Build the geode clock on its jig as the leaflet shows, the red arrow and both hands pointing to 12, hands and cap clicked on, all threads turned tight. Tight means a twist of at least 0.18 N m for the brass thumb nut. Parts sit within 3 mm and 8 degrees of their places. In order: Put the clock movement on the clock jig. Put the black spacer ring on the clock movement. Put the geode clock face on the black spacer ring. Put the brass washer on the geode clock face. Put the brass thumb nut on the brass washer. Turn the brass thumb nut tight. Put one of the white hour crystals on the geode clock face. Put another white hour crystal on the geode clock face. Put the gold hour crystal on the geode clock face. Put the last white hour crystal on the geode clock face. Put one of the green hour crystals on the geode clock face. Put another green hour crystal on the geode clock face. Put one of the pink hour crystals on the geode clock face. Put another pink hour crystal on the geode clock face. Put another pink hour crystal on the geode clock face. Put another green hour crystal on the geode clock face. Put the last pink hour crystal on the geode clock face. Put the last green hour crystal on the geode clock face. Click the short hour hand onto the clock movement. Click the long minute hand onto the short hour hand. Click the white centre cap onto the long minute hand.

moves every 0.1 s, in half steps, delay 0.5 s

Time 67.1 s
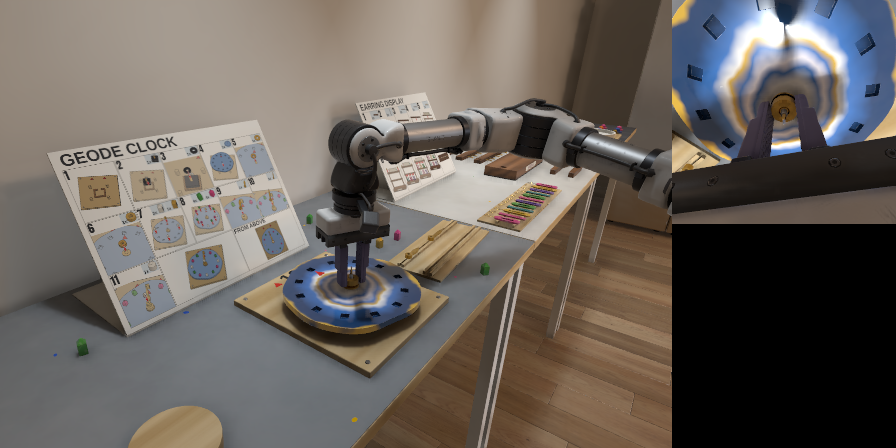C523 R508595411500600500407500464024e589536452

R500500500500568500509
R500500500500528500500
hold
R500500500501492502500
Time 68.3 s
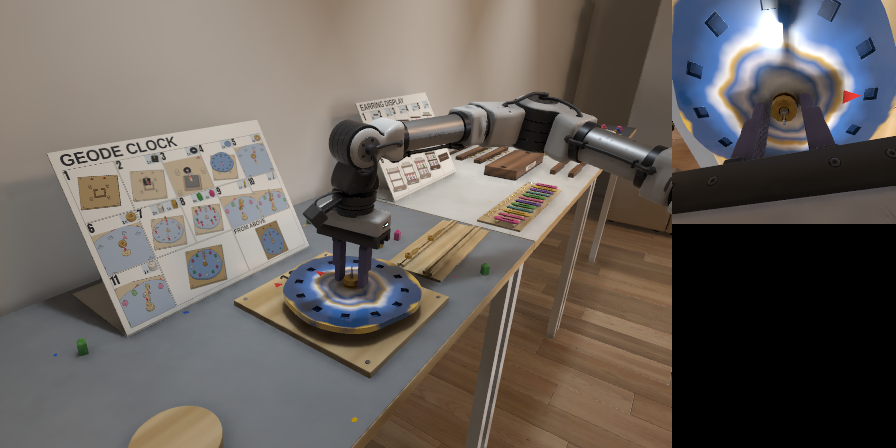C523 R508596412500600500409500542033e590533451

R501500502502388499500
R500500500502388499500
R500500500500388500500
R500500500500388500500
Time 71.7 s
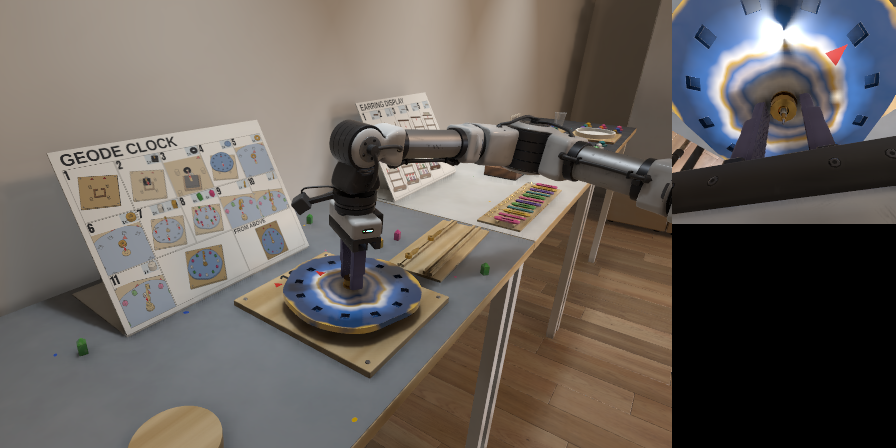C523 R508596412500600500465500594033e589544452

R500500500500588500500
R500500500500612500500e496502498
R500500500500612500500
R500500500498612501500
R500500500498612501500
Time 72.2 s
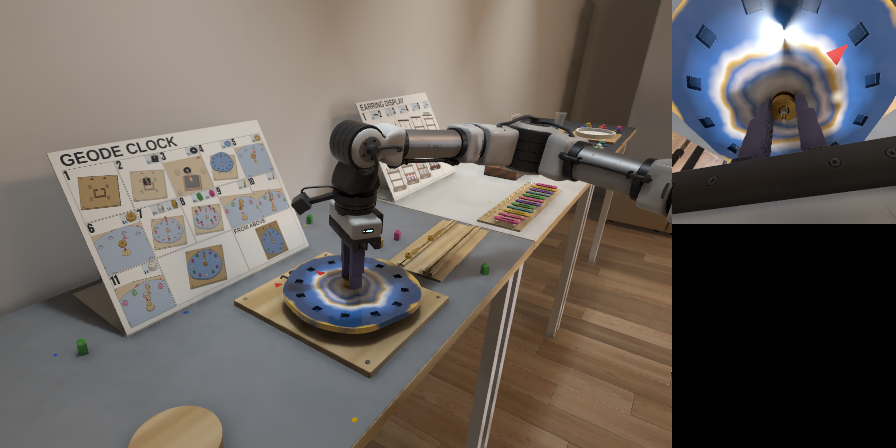C523 R508596412500600500465500594024e589544452

R500500500500612500500
R500500500500612500500
R500500500498612501500
R500500500499612503500
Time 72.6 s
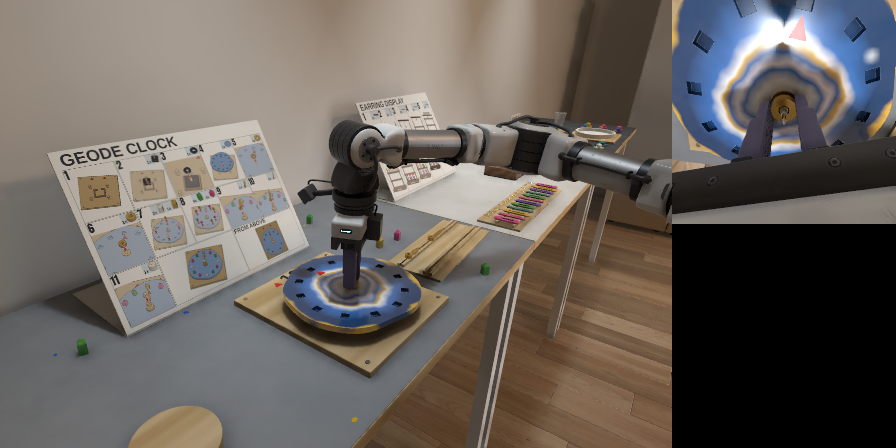C523 R508596412500600500532500595024e589544452

R500500500501612502500
R500500500501612502500e500500500
R500500500498614501500
R500500500498614501500
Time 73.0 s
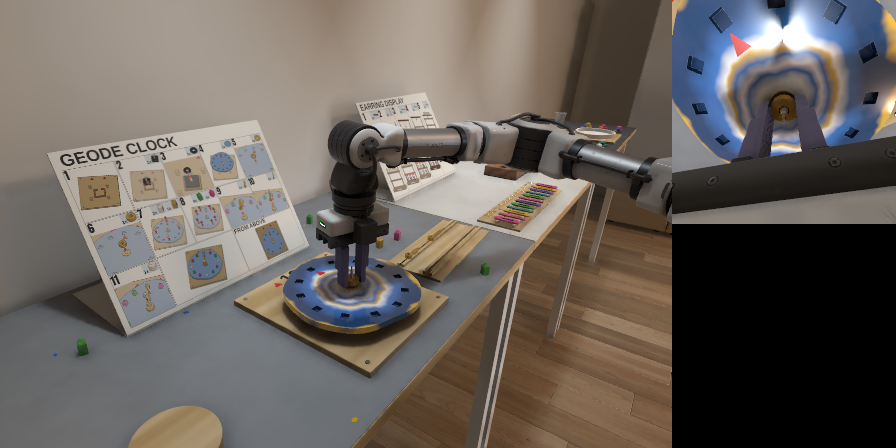C523 R508596412501600500589499545024e589543452

R500500500501612502500
R500500500501612502500
R500500500501612502500
R500500500498612501500
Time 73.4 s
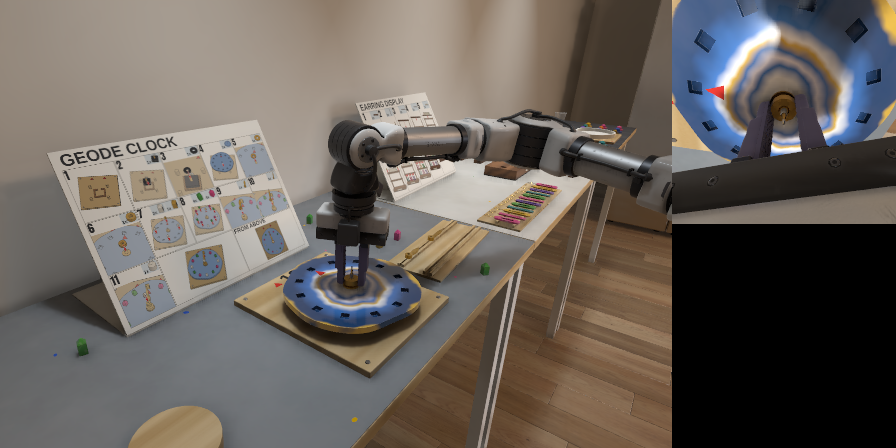C523 R508596412500600500595500469024e589542452

R500500500500612500500
R500500500500612500500
R500500500500612500500e500498500
R500500500501614502500
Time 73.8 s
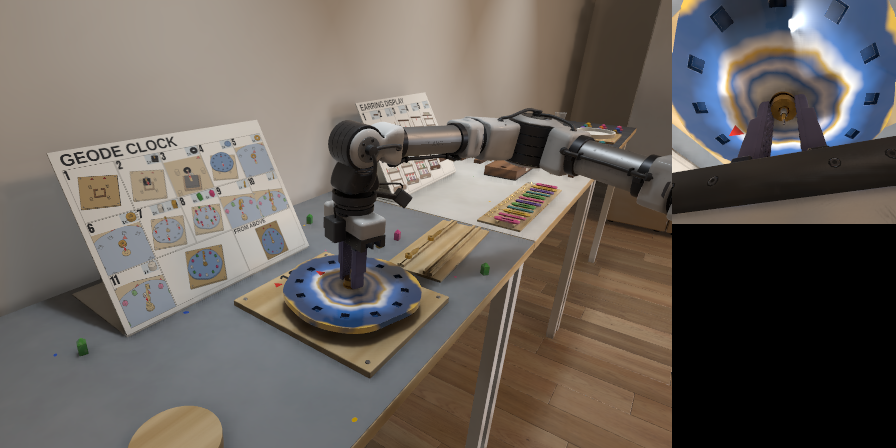C523 R508596412500600500545500411024e589541452

R499500498501614502500
R499500498500612500500
R499500498498612501500
R500500500498612501500
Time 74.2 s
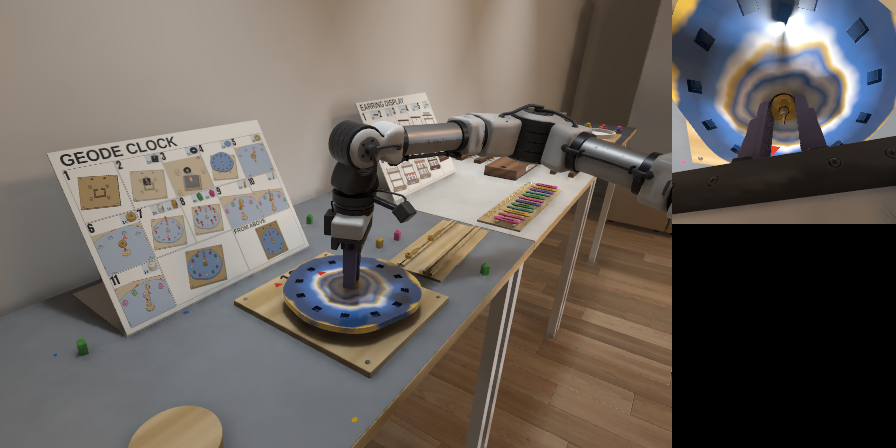C523 R508596412500600500469500405023e589539452

R500500500498612501500
R500500500500612500500
R499500498501612502500
R497500499501606502510e502492499
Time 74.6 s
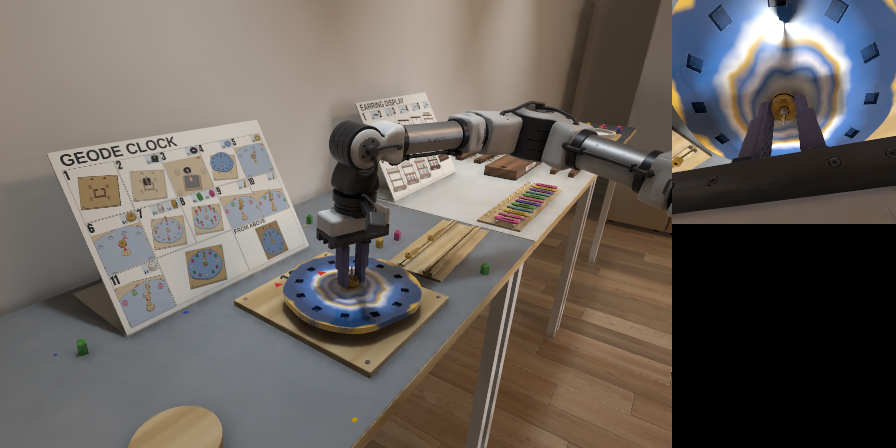C523 R508596412500600500411500455023e589537452

R498500501499570503500
hold
R500500500
R500500500500500500500
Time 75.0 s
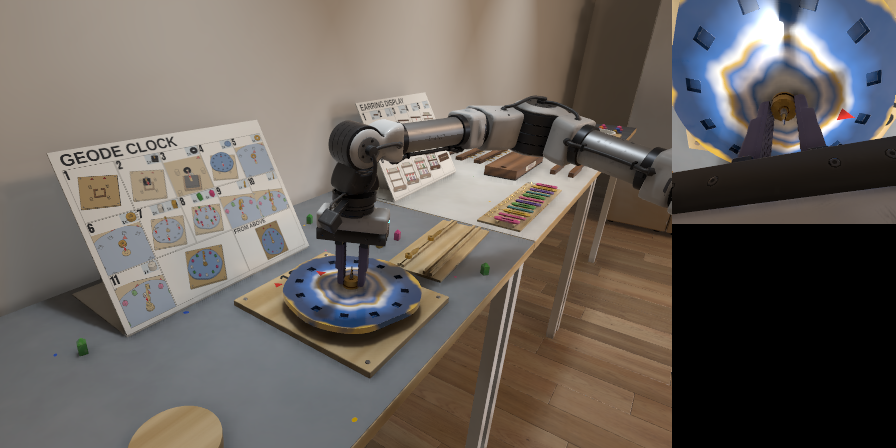C523 R508596412500600500405500531023e589535451

R500500500
R500500500500492500500
R500500500500456500500
R500500500500416500500
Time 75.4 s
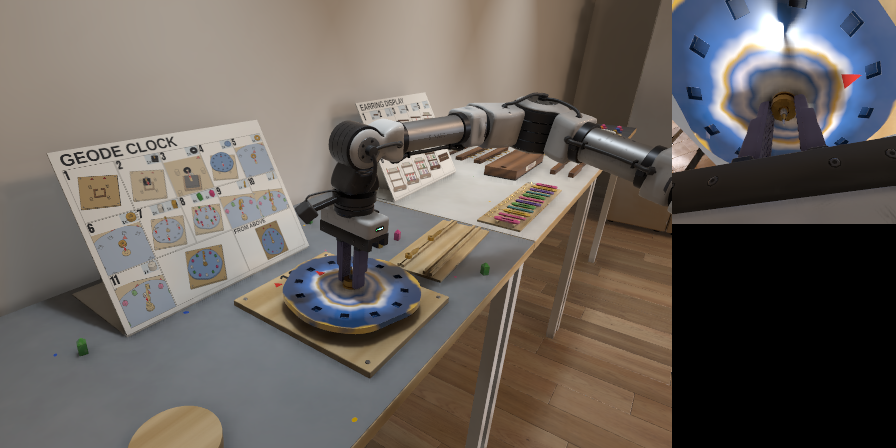C523 R508596412500600500432500573023e590534451

R500500500502394499500
R500500500502388499500
R500500500500388500500
R500500500500388500500
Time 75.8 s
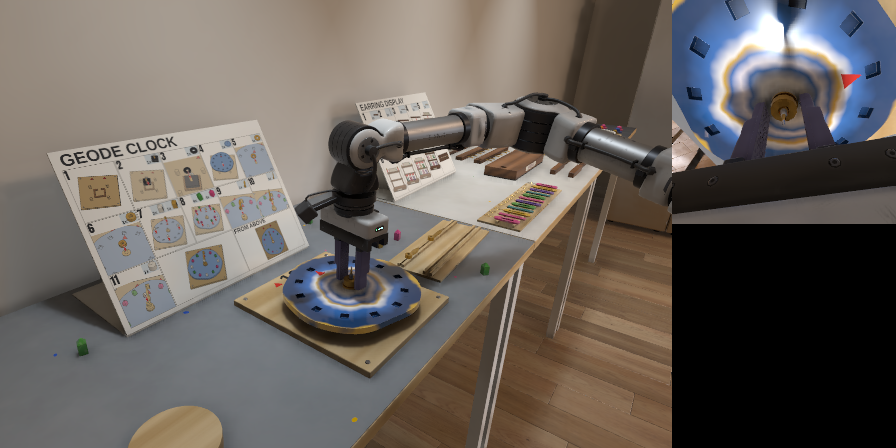C523 R508596412500600500431500572033e590534451

R500500500500388500500
R500500500500386500500
R500500500500388500500
R500500500502388499500e498516501
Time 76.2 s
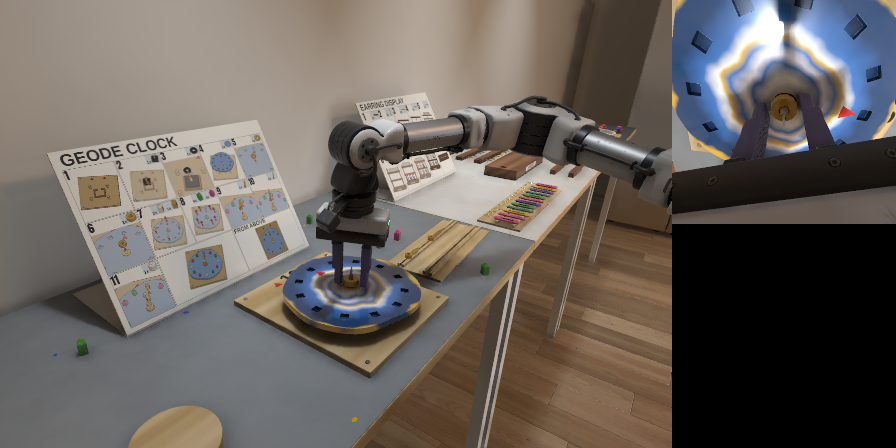C523 R508596412500600500401500514033e589535451

R500500500502388499500
R500502500500388500500
R500500500500388500500
R500500500500386500500
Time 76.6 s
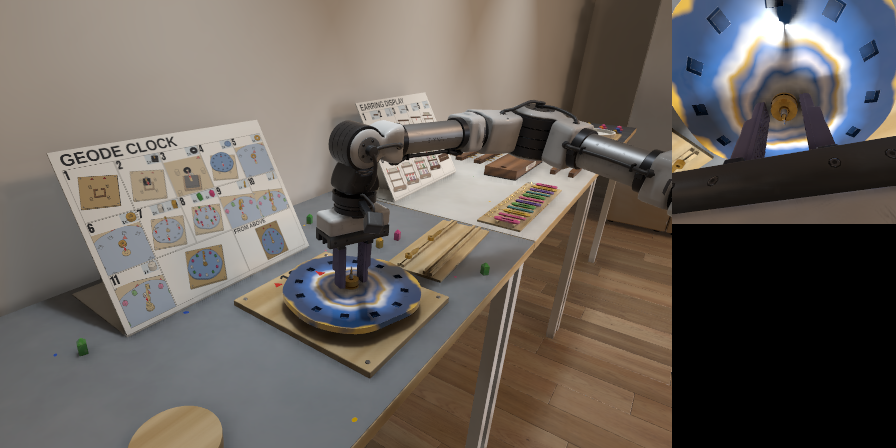C523 R508596412500600500426500432033e589538452

R500500500500386500500
R500500500500388500500
R500500500502388499500
R500500500502388499500
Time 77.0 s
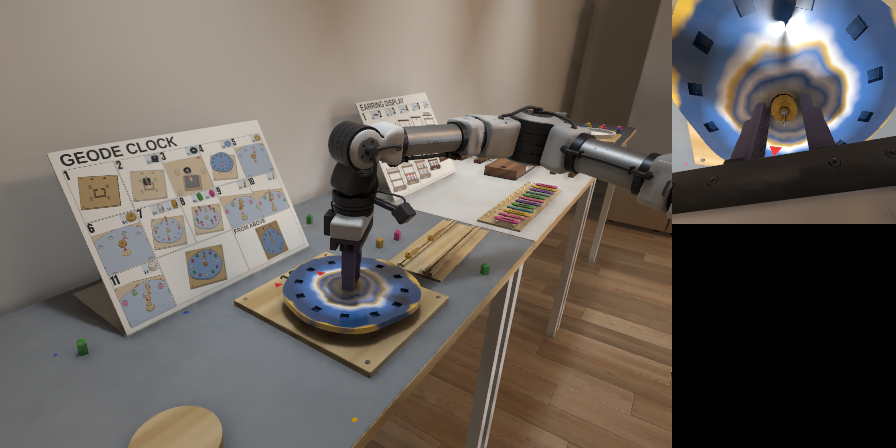C523 R508596412500600500485500401033e589540452

R500500500502388499500
R501500502499388498500e497510499
R500500500499388498500
R500500500500388500500
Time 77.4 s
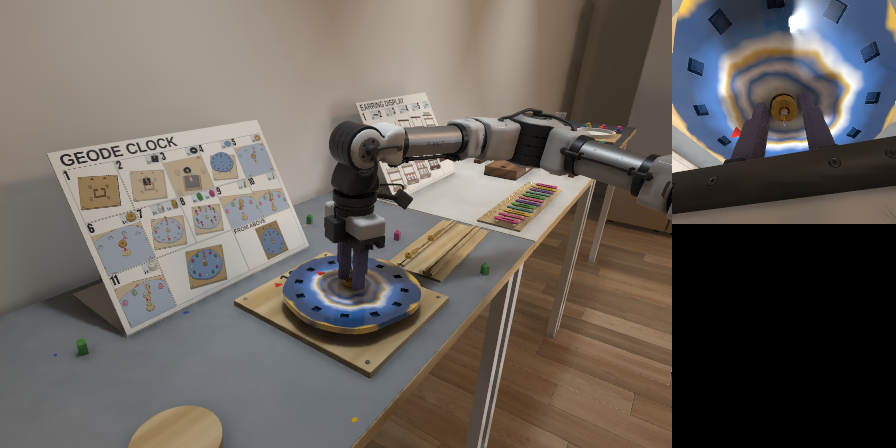C523 R508596412500600500567500426033e589541452

R500500500500388500500
R500500500500388500500
R500500500502386499500
R500500500502386499500
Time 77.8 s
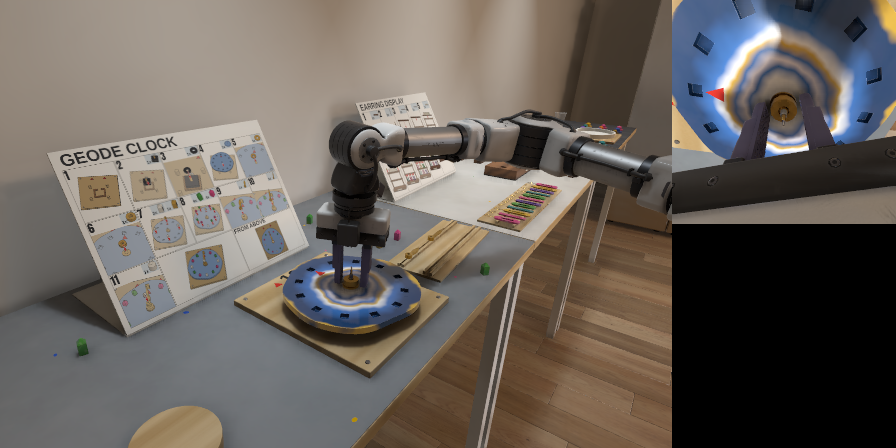C523 R508596412500600500599500486033e589542452

R500500500502388499500
R500500500500396500500e497510499
R500500500500432500500
R500502500500472500500
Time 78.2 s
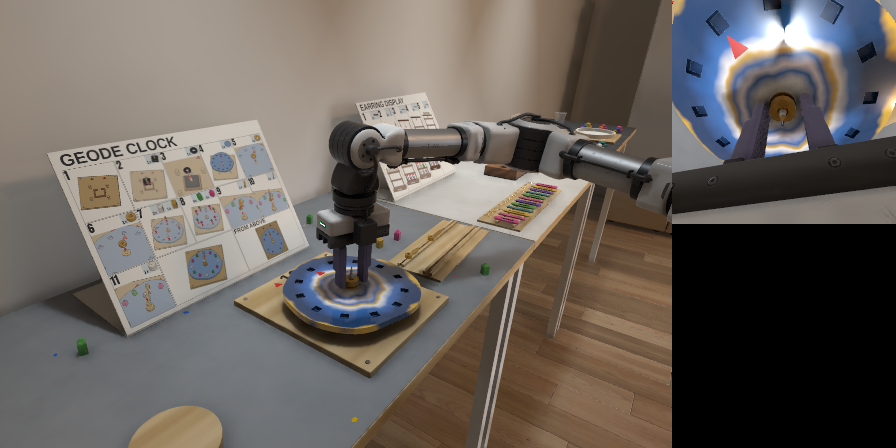C523 R508596412500600500580500560033e589543452

R500500500500494500500
R500500500500500500479
hold
hold
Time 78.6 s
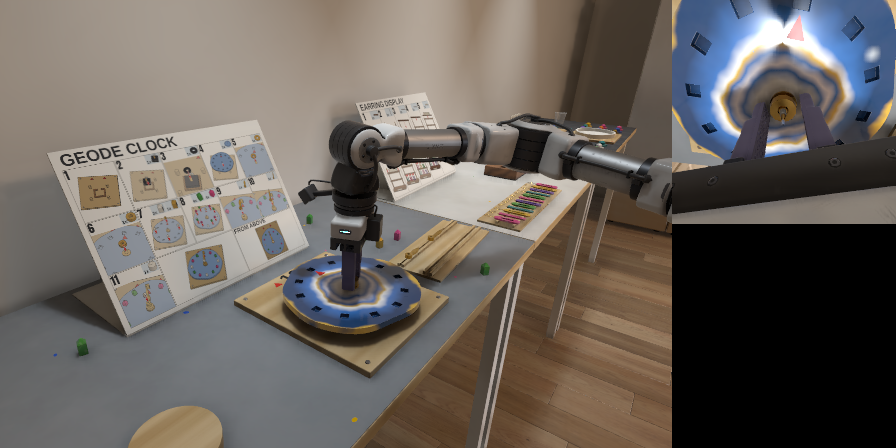C523 R508596412500600500516500599033e589544452

hold
hold
hold
hold
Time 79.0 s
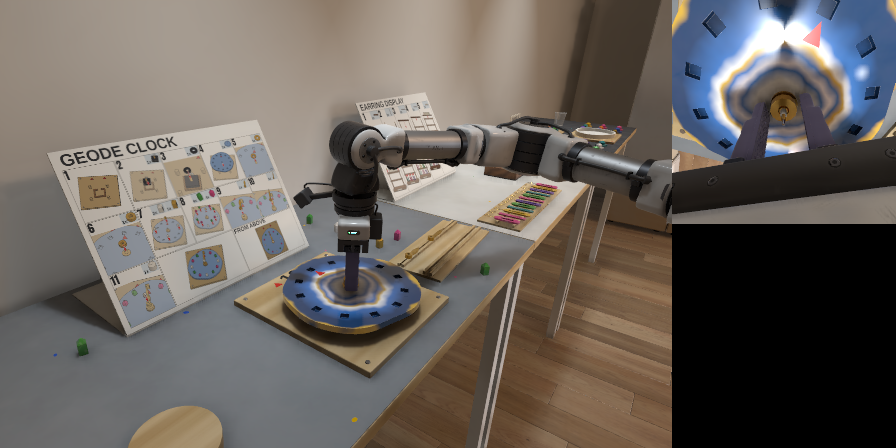C523 R508596412500600500503500600033e589545452

hold
R500500500500542500500
R500500500500586500500
R500500500500610500500
R500500500500612500500
R500500500500614500500
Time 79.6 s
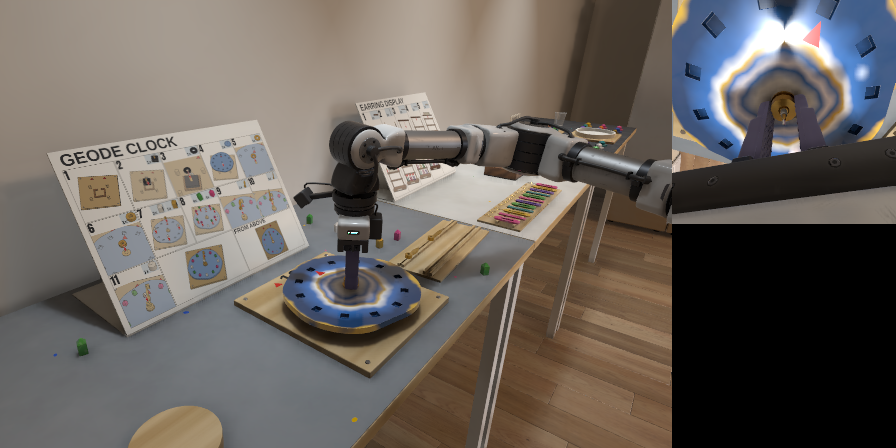C523 R508596412500600500503500600023e589545452

R500500500498614501500
R500500500498612501500e504502502
R500500500500612500500
R500500500500612500500
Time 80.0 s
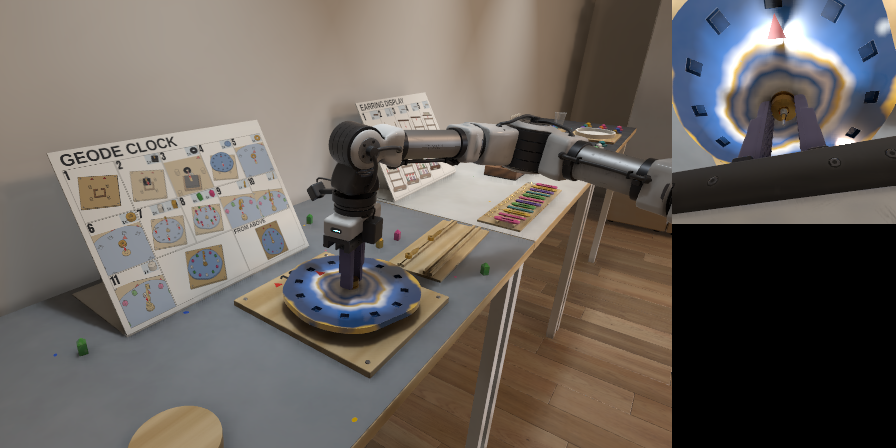C523 R508596412500600500557500582023e589544452

R500500500501612502500
R500500500499612503500
R500500500499612503500
R500500500501612502500e504500502
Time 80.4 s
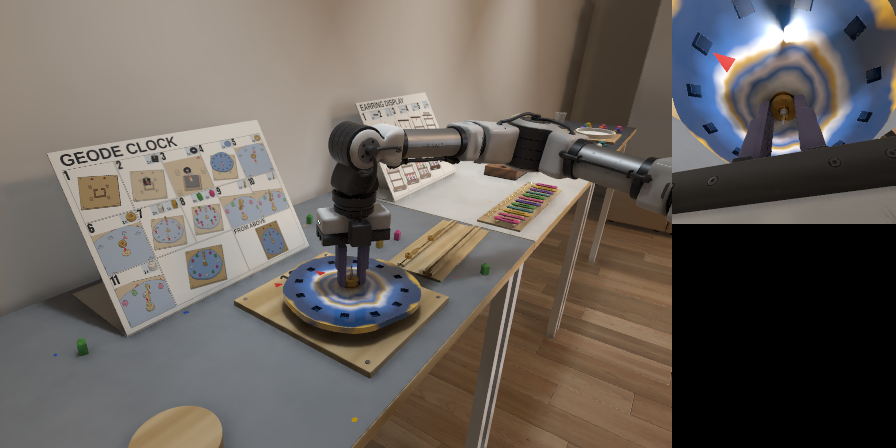C523 R508596412500600500598500518023e589543452

R500500500500612500500
R500500500498614501500
R500500500501614502500
R500500500501612502500
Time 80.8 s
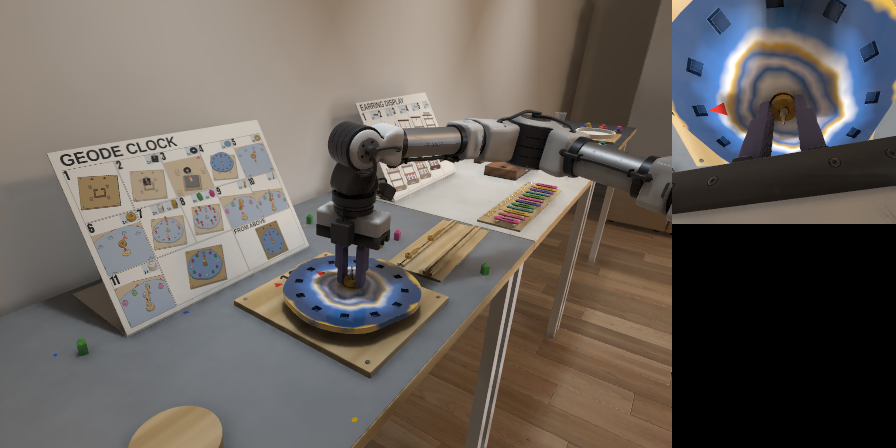C523 R508596412500600500582500443023e589542452

R500500500501612502500
R500500500500612500500
R500500500500612500500
R498500501501612502500
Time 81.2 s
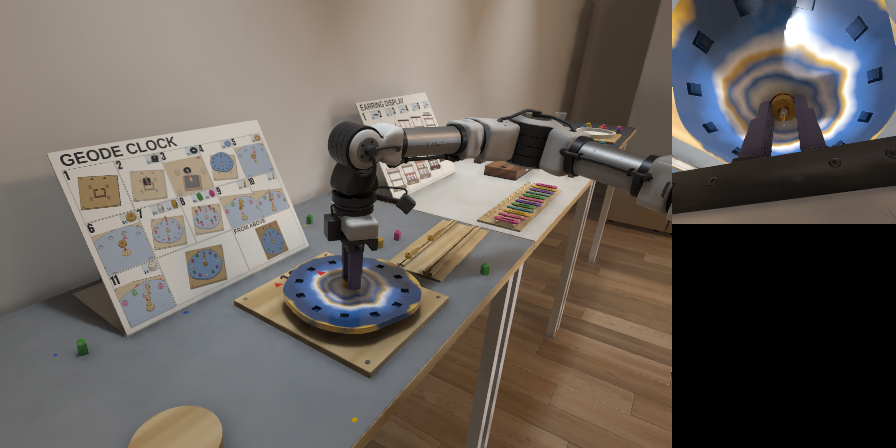C523 R508596412500600499518499402023e589541452

R498500501501612502500e503494501
R500500500501614502500
R500500500500614500500
R500500500500612500500
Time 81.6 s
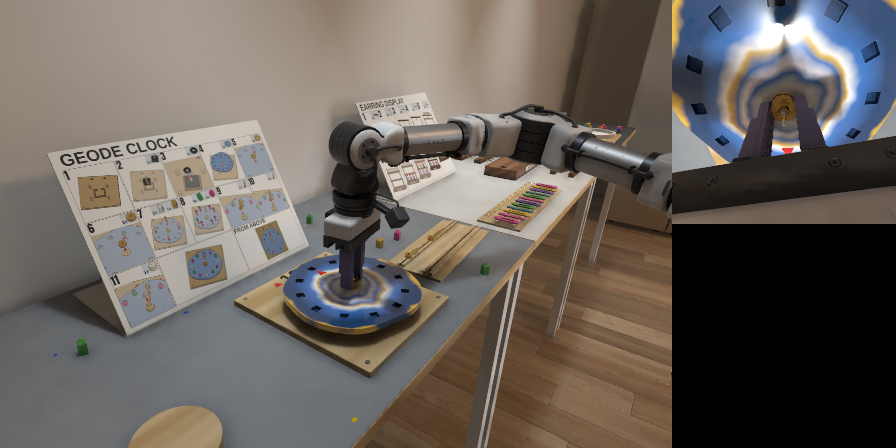C523 R508596412500600499436500424023e589539452

R500500500500612500500
R500500500500612500500
R499500498500606500510
R497500499500570500500
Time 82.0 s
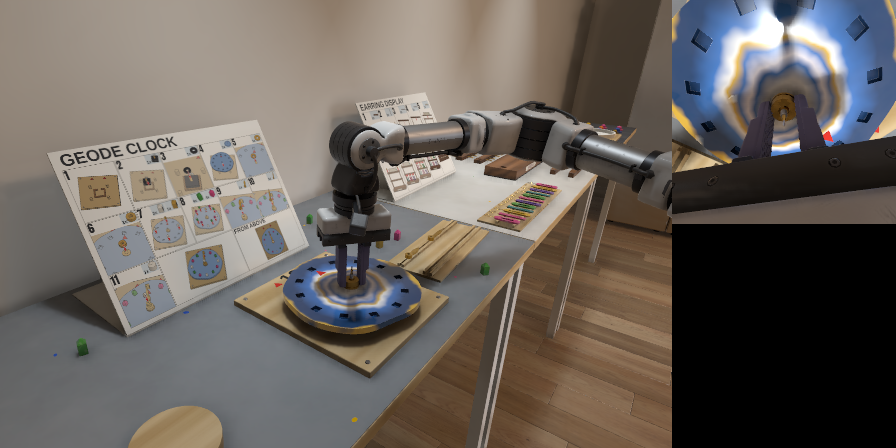C523 R508596412500600500402500482023e590538452

hold
hold
R500500500
Re502508503
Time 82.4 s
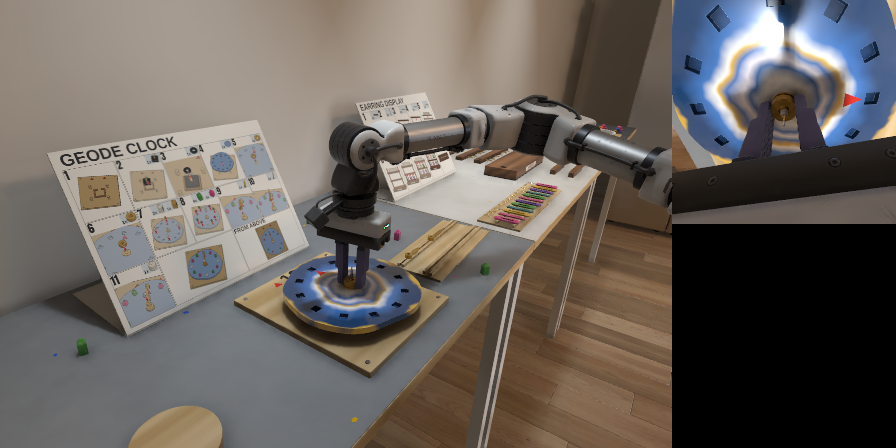C523 R508596412500600500417500556023e590535451

R500500500500492500500
R500500500500456500500
R500500500500416500500
R501500502500394500500
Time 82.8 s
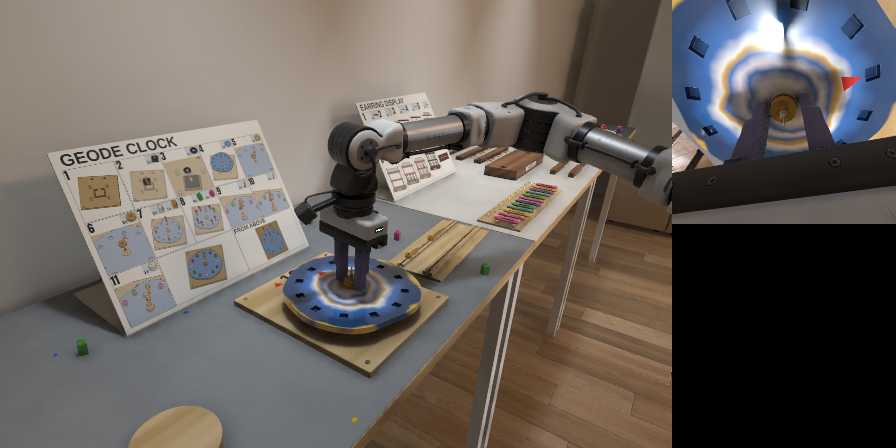C523 R508596412500600500431500573033e589533451

R500500500500388500500
R500500500500388500500
R500500500502388499500
R500500500502388499500
